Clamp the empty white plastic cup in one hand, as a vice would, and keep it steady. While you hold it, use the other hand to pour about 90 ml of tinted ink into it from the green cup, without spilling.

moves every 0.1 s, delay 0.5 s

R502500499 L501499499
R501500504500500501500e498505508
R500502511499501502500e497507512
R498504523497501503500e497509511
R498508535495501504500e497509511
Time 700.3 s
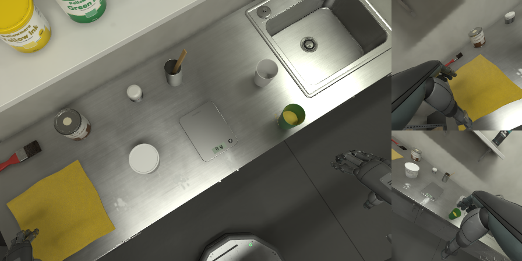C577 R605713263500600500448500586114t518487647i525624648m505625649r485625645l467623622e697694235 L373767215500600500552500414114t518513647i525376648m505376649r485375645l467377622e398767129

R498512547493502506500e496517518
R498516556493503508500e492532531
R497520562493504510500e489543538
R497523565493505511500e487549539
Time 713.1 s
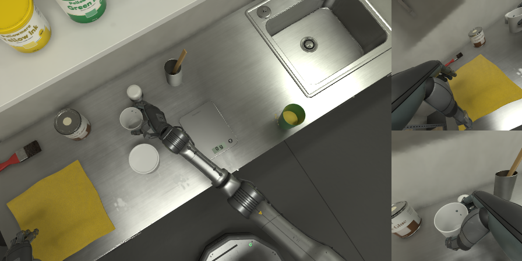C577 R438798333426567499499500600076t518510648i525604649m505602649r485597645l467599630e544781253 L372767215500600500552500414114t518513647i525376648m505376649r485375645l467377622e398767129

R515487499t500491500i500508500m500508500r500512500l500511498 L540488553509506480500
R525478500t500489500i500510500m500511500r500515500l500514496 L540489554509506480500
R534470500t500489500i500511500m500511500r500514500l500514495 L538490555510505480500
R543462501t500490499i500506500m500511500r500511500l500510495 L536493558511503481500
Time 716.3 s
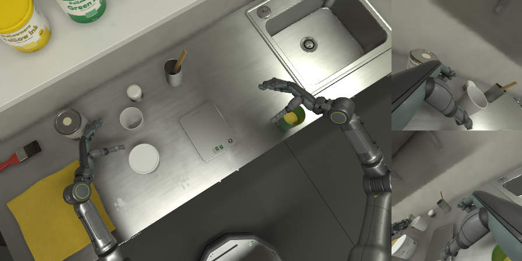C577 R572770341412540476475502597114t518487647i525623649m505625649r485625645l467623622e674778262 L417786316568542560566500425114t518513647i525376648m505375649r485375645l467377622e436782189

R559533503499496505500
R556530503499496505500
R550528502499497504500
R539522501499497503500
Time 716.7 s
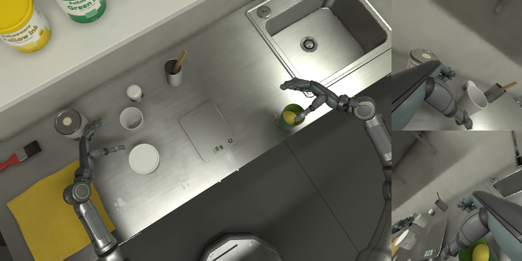C577 R594776343410534472470501595114t518487647i525623649m505625649r485625645l467623622e684774255 L417786316568543560566500425114t518513647i525376648m505375649r485375645l467377622e436782189

R528516500499498502500
R516509499
hold
R502500498500499500500
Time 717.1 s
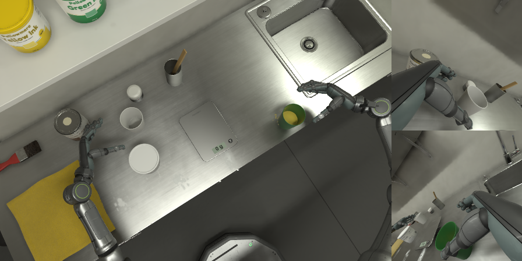C577 R611785344410529468467501594114t518487647i525623649m505625649r485625645l467623622e685775253 L417786316568543560566500425114t518513647i525376648m505375649r485375645l467377622e436782189

hold
hold
hold
hold
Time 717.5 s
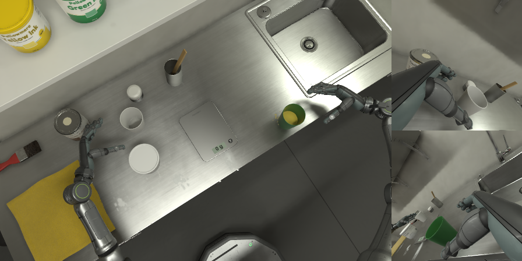C577 R623792345410526466465500594114t518487647i525623649m505625649r485625645l467623622e683777254 L417786316568543560566500425114t518513647i525376648m505375649r485375645l467377622e436782189

hold
L500497497
L500497496
hold
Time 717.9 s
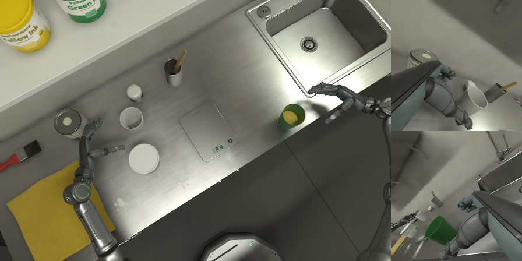C577 R623792345410526465464500593114t518487647i525623649m505625649r485625645l467623622e683777255 L417786316568543560566500425114t518513647i525376648m505375649r485375645l467377622e436782189

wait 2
R493500496 L505502502
R486502493 L510505506
R474505489 L517511513
R466508486 L523515518
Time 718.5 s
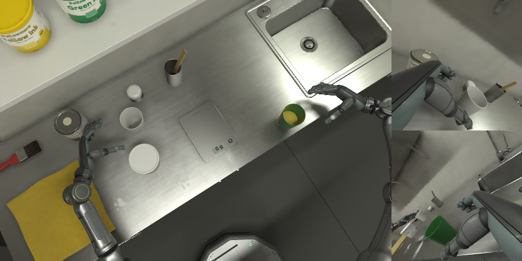C577 R623792345410526465464500593114t518487647i525623649m505625649r485625645l467623622e683777255 L417786316568542560566500425114t518513647i525376648m505375649r485375645l467377622e436782189

R457510483 L527520523
R454511481 L530521525
R456510482 L528519523
R463509484 L524516519
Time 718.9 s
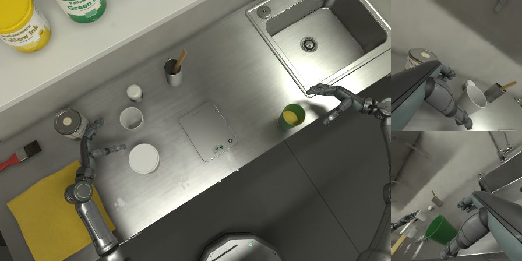C577 R621793344410526465464500593114t518487647i525623649m505625649r485625645l467623622e683778254 L419787317568542560566500425114t518513647i525376648m505375649r485375645l467377622e437782189

R472506487 L518512513
R479503490 L513508509
R485502492 L510505506
R489501494 L508504504
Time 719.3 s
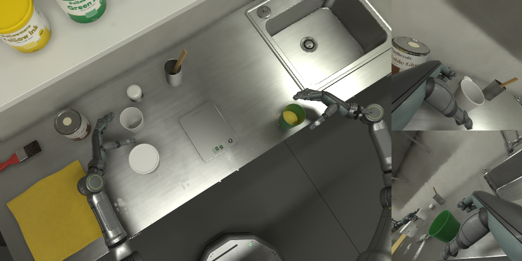C577 R607796340410526465464501593114t518487647i525623649m505625649r485625645l467623622e683783251 L428794325569542559565500424114t518513647i525376648m505375649r485375645l467377622e443781195

R493501496 L506502502
hold
hold
hold
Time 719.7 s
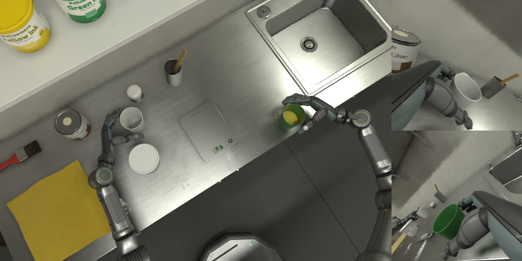C577 R598799336410526465464500593114t518487647i525623649m505625649r485625645l467623622e681788249 L433798330568542559566500424114t518513647i525376648m505375649r485375645l467377622e448779199

hold
hold
hold
L501497496
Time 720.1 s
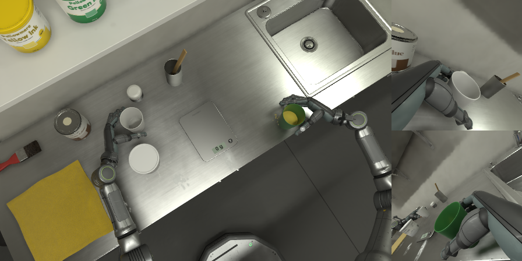C577 R595800335410526465464500593114t518487647i525623649m505625649r485625645l467623622e680790249 L435800332568543560566500425114t518513647i525376648m505375649r485375645l467377622e450778201

hold
hold
L500498497
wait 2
Rt500506501i500498500m500498500r500498500l500499501 Lt500499500i500502500m500502500r500502500l500501501
Rt500509501i500495500m500495500r500495500l500496502 Lt500495501i500505501m500505500r500505500l500503502
Ri500496500l500497502 Li500505501m500505500r500505500
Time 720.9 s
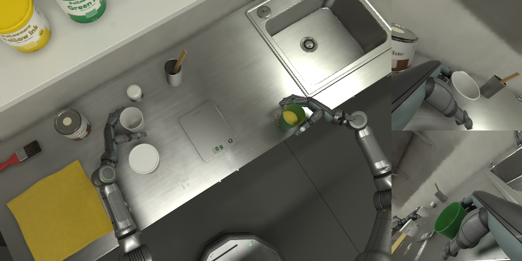C577 R595800335410526465464500593114t518487647i525623649m505625649r485625645l467623622e680790249 L435799331568543560566500425114t518513647i525376648m505375649r485375645l467377622e450779200

Rt500505500i500500499m500496500r500496500 Lt500493501i500506500m500505500r500505500l500503501
Rt500505500i500504498m500496500r500496500 Lt500494500i500505500m500505500r500505500l500504502
Rt500505500i500505498m500496500r500496500l500499501 Li500504500m500505500r500505500l500505502
Rt500505500i500510498m500496500r500496500l500498501 Lt500496500i500505500m500505500r500505500l500505502
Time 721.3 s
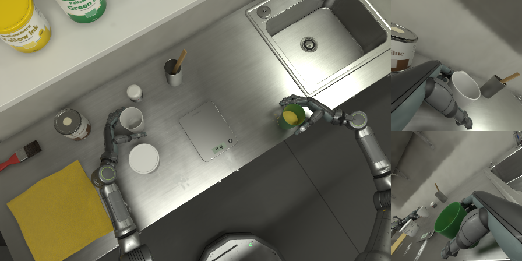C577 R595800335410526465464500593113t518491648i525619650m505624649r485624645l467622623e680790249 L435799331568543560566500425114t518512647i525378649m505376649r485376645l467378623e450779201

Rt500505500m500495500r500495500l500497502 Lt500495500m500505500r500505500l500505502
Rt500505500m500495500r500495500l500496502 Lt500495500i500504500m500505500r500505500l500505502
Rt500505500m500495500r500495500l500496502 Lt500495500i500504500m500505500r500505500l499505501
Rt500505500m500495500r500495500l500498501 Lt500496500i500504500m500505500r500505500
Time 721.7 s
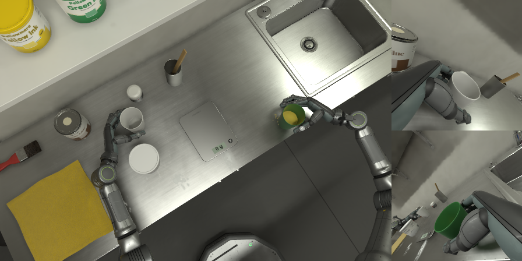C577 R595800335410526465464500593097t518500648i525612652m505617649r485617645l467620624e680790249 L435799331568543560566500425100t518503648i525385649m505384649r485384645l467386627e450779201

Rt500505500m500495500r500495500l500496502 Lt500495500i500504500m500505500r500505500l500503500
Rt500499500m500495500r500495500l500496502 Li500504500m500505500r500505500l500503499
Rt500498500m500495500r500495500 Lt500496500i500505500m500505500r500505500l500504500
Rm500495500r500495500l500496501 Lt500496500i500505500m500505500r500505500l500504500
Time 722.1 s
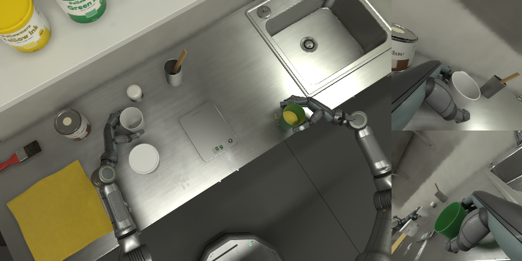C577 R595800335410526465464500593093t518506648i525621649m505611649r485611645l467614627e680790249 L435799331568543560566500425089t518497648i525391649m505390649r485390645l468395630e450779201

Rm500495500r500495500l500495501 Lt499500500i500499500m500505500r500505500l500505500
Rt500501500m500500499r500504500l500499500 Lt500493500i500502500m500501500l500498500
Rt500506500i500499500m500500499r500506500l499506498 Lt500485500i500506500m500502500
Rt500513500i500495501m500498499 Lt501478499i500510500m500503499
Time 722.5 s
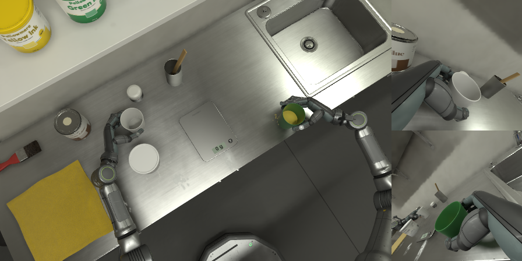C577 R595800335410526465464500593088t518508648i525621649m505606649r485606645l467610629e680790249 L435799331568543560566500425080t518493648i525395649m505396649r485395645l467400630e450779201

Rt501519499i500492502m500496500 Lt501481499m500505499
Rm500494500 Lt501481499i500512500m500508499r500502500l500501500
Rt501517499i500496500m500491500r500499500l500502499
Rt501517499m500490499r500498500l500501500
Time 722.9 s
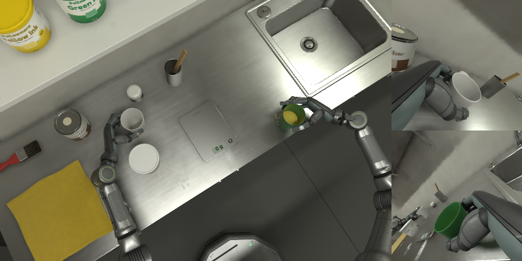C577 R595800335410526465464500593087t518507648i525621649m505603649r485604645l468601631e680790249 L435799331568543560566500425078t518492648i525396649m505397649r485401645l467402630e450779201

hold
Ri500498500
hold
hold
R500490498 L501495497
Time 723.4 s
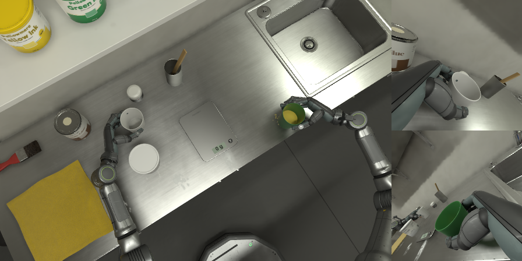C577 R595800335410526465464500593078t518512648i524613652m505603649r485607645l468605630e680790249 L435799331568543560566500425076t518490648i525397649m505397649r485402645l467400630e450779201

R499482498 L501493497
R494472498501500500500
R487467499501501499500
R473468500502503499500 L500497497
R459472502502505499500
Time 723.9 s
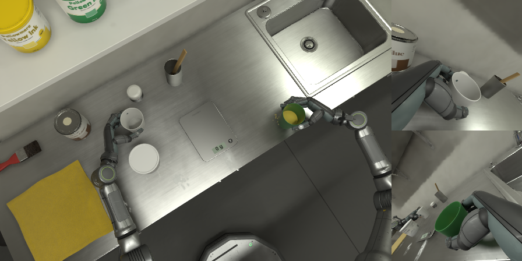C577 R595800335410526465464500593078t518511648i524612652m505602649r485606645l467607630e681789249 L435799331568543560566500425076t518490648i525397649m505397649r485402645l467400630e450779201

R445480503503506499500
R436486503503507499500
R432489503504507499500
R431490503504508499500
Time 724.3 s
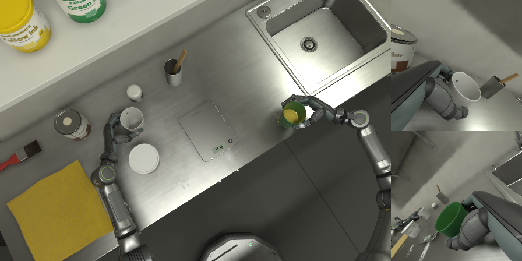C577 R593792335410526466464500593078t518511648i524612652m505602649r485606645l467607630e682785250 L435798331568543560566500425076t518490648i525397649m505397649r485402645l467400630e449779200

R431491504504508498500
R430492504503508498500 L501498496
R430492504503508498500
R429492503504508498500
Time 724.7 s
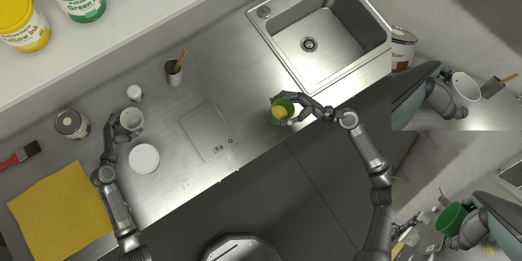C577 R575786338408528472470498596078t517511648i524612652m504602649r485606645l467607630e672792255 L435798331568543560566500425076t518490648i525397649m505397649r485402645l467400630e449779201

R429492503504508498500
R429492503504508498500
R430493503503508498500
R430493503503508498500
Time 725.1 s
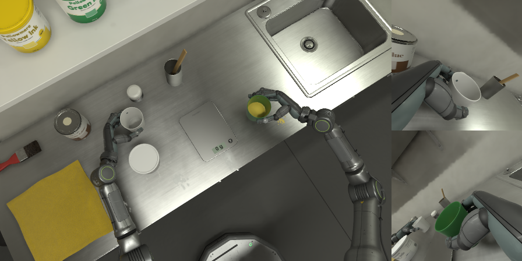C577 R556784340407531480477495597078t517511648i524612652m504602649r485606645l467607630e659799259 L435798332568543560566500425076t518490648i525397649m505397649r485402645l467400630e449779201

R430494503503508498500
R429493503504508498500
R429493503504508498500
R429493503504508498500
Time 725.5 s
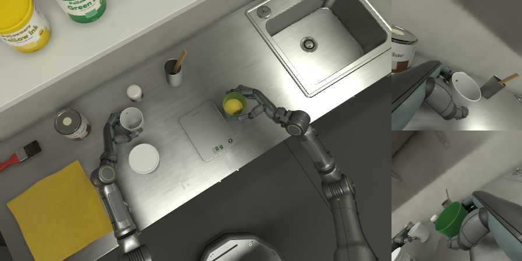C577 R533782342406533489486492599078t517511648i524612652m504602649r485606645l467607630e636806262 L435798331568543560566500425076t518490648i525397649m505397649r485402645l467400630e449779200

R429494503504508498500
R429494503503508498500
R429494502503508498500t501519499m500493500
R430494502504508498500
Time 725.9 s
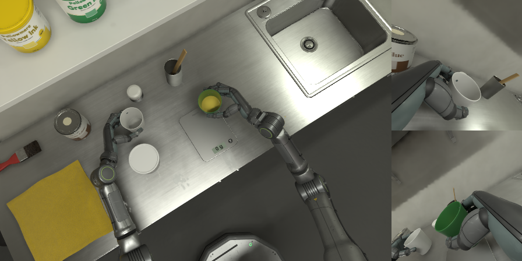C577 R507781345406535499495488599078t517511648i524612652m504602649r485606645l467607630e604808262 L435798331568543560566500425076t518490648i525397649m505397649r485402645l467400630e450779200

R432494502505508497500
R436495501506508496500
R448496499507506494500
R461497496509505492500
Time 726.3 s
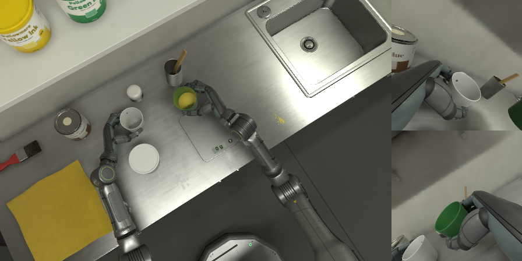C577 R484779348407537508503485599078t517511648i524612652m504602649r485606645l467607630e581804260 L435798331568543560566500425076t518490648i525397649m505397649r485402645l467400630e450779200

R476499494511503490500
R486500493513502488500
R491500490515501486500
R491499489517500484500
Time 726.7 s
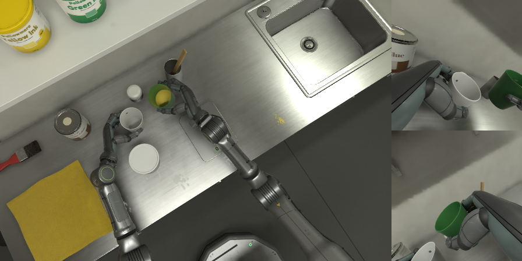C577 R465778350409538517510480598078t517511648i524612652m504602649r485606645l467607630e566797258 L435798331568542560566500425076t518490648i525397649m505397649r485402645l467400630e450779200

R490498486518500483500
R489497486518500483500
R490496486517500484500
R491495487516500486500
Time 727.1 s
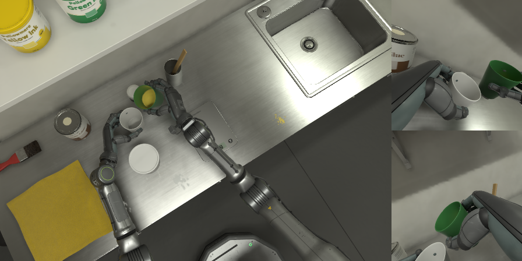C577 R454778350415546526511466594078t517511648i524612652m504602649r485606645l467607630e556792255 L435798331568542560566500425076t518490648i525397649m505397649r485402645l467400630e450780200

R493495490513500488500
R495495492511500490500
R497496494508500493500
R498496495506500495500t502519498i500500499 Lt502481499i499512500
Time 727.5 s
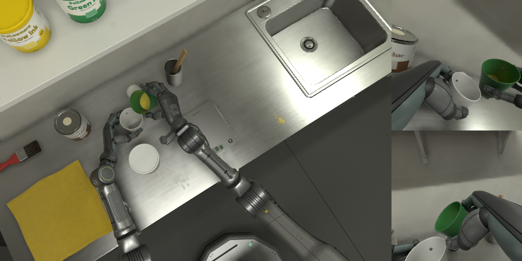C577 R451778347424555535503450586078t517511648i524612652m504602649r485606645l467607630e553792252 L435798331568542560566500425076t518490648i525397649m505397649r485402645l467400630e450779200

R499497496505500496500i501497500m500494499
R499497497504500497500
hold
R501498498501500499500
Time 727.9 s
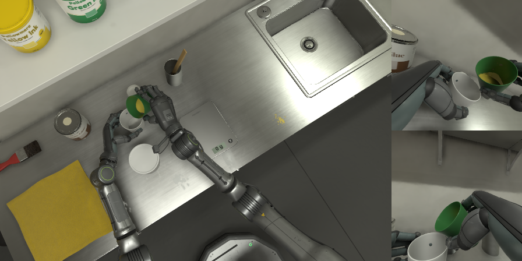C577 R448777344432559544495437577078t517511648i524612652m504602649r485606645l467607630e549792249 L435798331568542560566500425076t518490648i525397649m505397649r485402645l467400630e450779200

hold
hold
hold
hold
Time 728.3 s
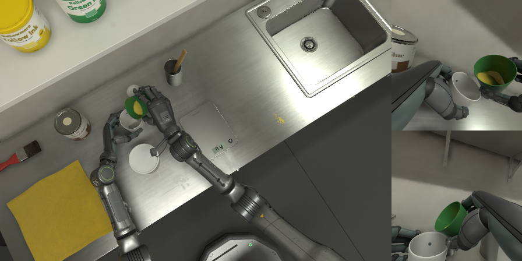C577 R447777343436560548491432573078t518510648i524611652m504602649r485606645l467607630e548792248 L435798331568542560566500425076t519490648i524397649m505397649r485402645l467400630e450779200

hold
hold
hold
Lt500481498
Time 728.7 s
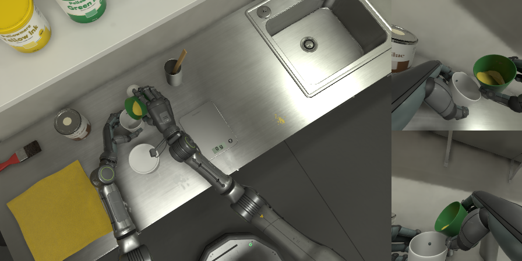C577 R447777343436560548491432573078t518510648i525611652m504602649r485606645l467607630e548792248 L435798331568542560566500425076t519490648i524397649m505397649r485402645l467400630e450779200

hold
hold
Lr500502500
hold
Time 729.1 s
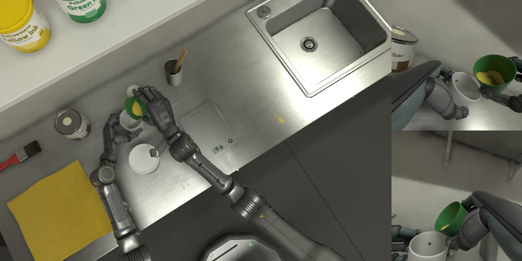C577 R447777343436560548491432573078t518510648i525611652m504602649r485606645l467607630e548792248 L435798331568542560566500425076t519490648i524397649m505397649r485402645l467400630e450779200

R503498499 L504497498
hold
hold
hold
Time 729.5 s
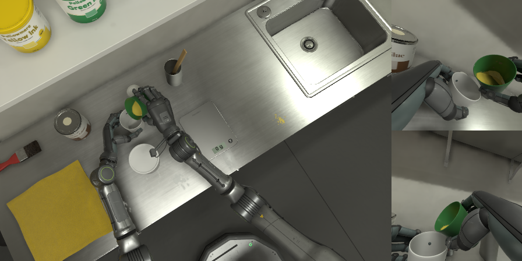C577 R447777343436560548491432573078t518510648i525611652m504602649r485606645l467607630e548792248 L435798331568542560566500425076t518490648i524397649m505397649r485402645l467400630e450779200

hold
hold
hold
hold
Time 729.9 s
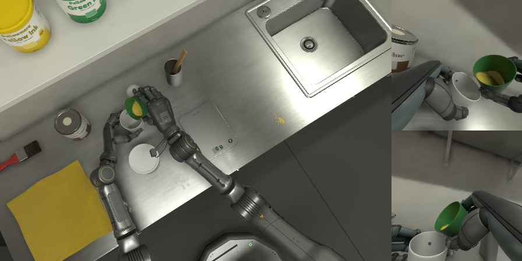C577 R447777343436560548491432573078t518510648i525611652m504602649r485606645l467607630e548793248 L435798331568542560566500425076t518491648i524397649m505397649r485403645l467400630e450779200

hold
hold
hold
hold
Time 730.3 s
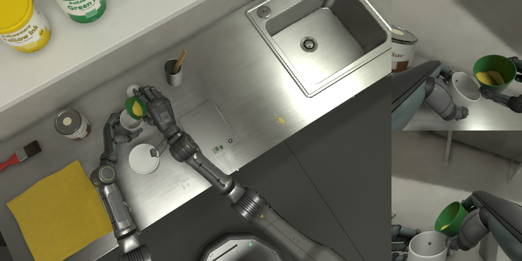C577 R447777343436560548491432573078t518510648i525611652m504602649r485606645l467607630e548793248 L435798331568542560566500425076t518491648i524397649m505397649r485403645l467400630e450780200

hold
hold
hold
hold
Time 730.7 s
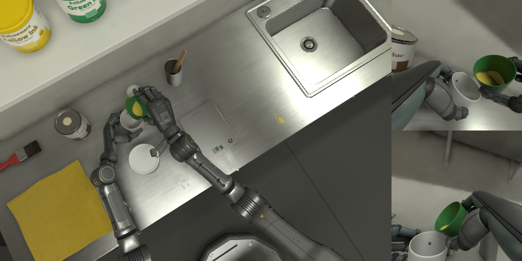C577 R447777343436560548491432573078t518510648i525611652m504602649r485606645l467607630e548793248 L435798331568542560566500425076t518491648i524397649m505397649r485403645l467400630e450780200

hold
hold
hold
hold
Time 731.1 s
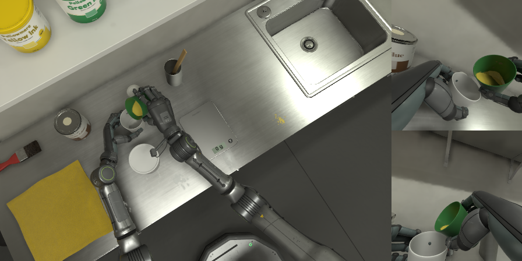C577 R447777343436560548491432573078t518510648i525611652m504602649r485606645l467607630e548793248 L435798331568542560566500425076t518491648i524397649m505397649r485403645l467400630e450780200

hold
hold
hold
hold
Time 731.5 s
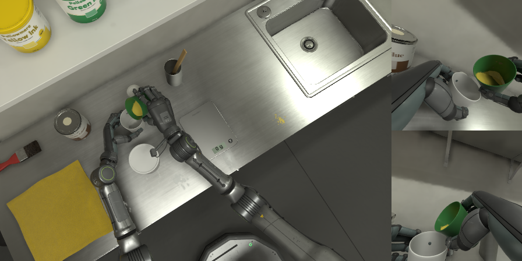C577 R447777343436560548491432573078t518510648i525611652m504602649r485606645l467607630e548793248 L435798331568542560566500425076t518491648i524397649m505397649r485403645l467400630e450780200

hold
hold
hold
hold
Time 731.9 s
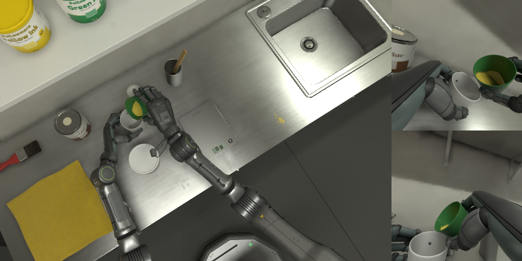C577 R447777343436560548491432573078t518510648i525611652m504602649r485606645l467607630e548793248 L435798331568542560566500425076t518491648i524397649m505397649r485403645l467400630e450780200

hold
hold
R502495504504500497500
R502492509507500494500
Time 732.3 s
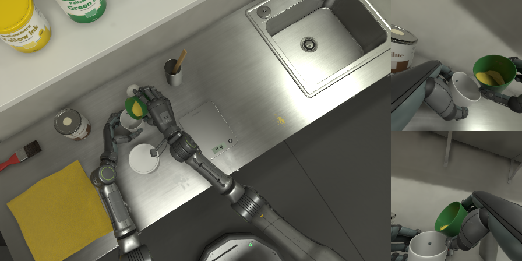C577 R447777343436560548491432573078t518510648i525611652m504602649r485606645l467607630e548793248 L435798331568542560566500425076t518491648i524397649m505397649r485403645l467400630e450780200

R501492509510500491500
R500494504510500490500
R499496499510500491500
R499497496510500491500
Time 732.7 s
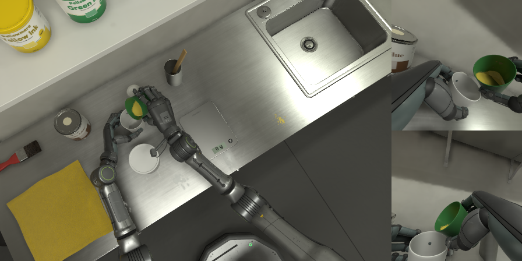C577 R447777343436560548491432573078t518510648i525611652m504602649r485606645l467607630e548793248 L435798331568542560566500425076t518491648i524397649m505397649r485403645l467400630e450780200

R499498496510500491500
R500498496509500492500
R500498496508500492500
R500498496508500493500
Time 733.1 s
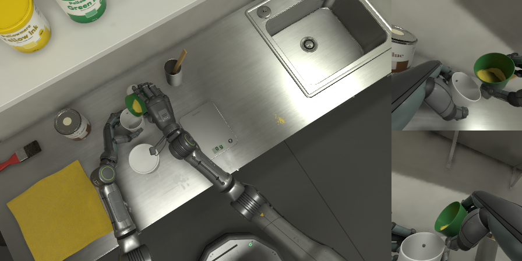C577 R447776346442561554484426566078t518510648i525611652m504602649r485606645l467607630e547790249 L435798331568542560566500425076t518491648i524397649m505397649r485403645l467400630e450780200

R499497496508500493500
R499497496507500494500
R500497497506500494500
R500496497505499495500
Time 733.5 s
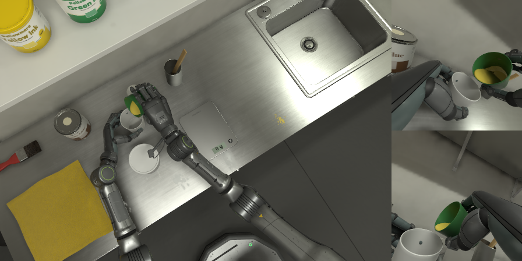C577 R447775345448561560477422559078t518510648i525611652m504602649r485606645l467607630e547790248 L435798331568542560566500425076t518491648i524397649m505397649r485403645l467400630e450780200

R501496497505499496500
R500496497504500497500
hold
R501498498
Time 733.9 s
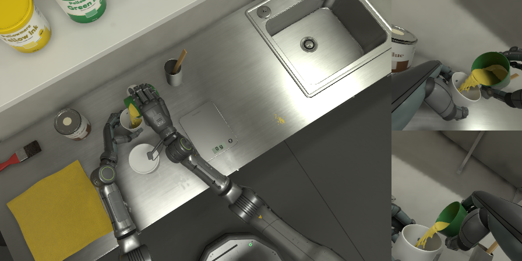C577 R446775345453559566470420551078t518510648i525611652m504602649r485606645l467607630e545791247 L435798331568542560566500425076t518491648i524397649m505397649r485403645l467400630e450780200

hold
hold
hold
hold
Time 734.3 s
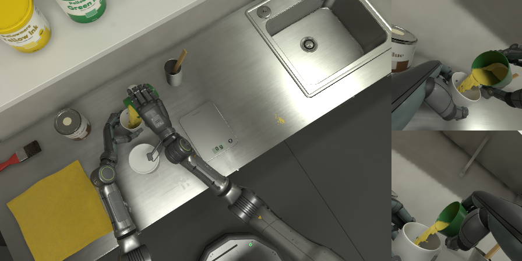C577 R446774344456558568466419547078t518510648i525611652m504602649r485606645l467607630e545791247 L435798331568542560566500425076t518491648i524397649m505397649r485403645l467400630e450780200

hold
hold
hold
hold
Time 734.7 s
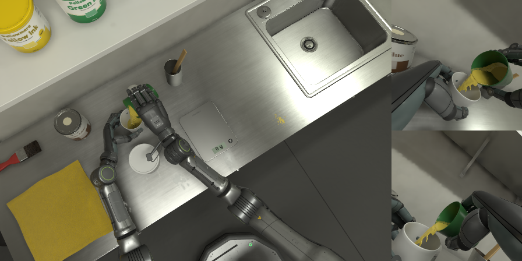C577 R446774344456558569465419547078t518510648i525611652m504602649r485606645l467607630e545791246 L435798331568542560566500425076t518491648i524397649m505397649r485403645l467400630e450780200

hold
hold
hold
R502498499501500499500
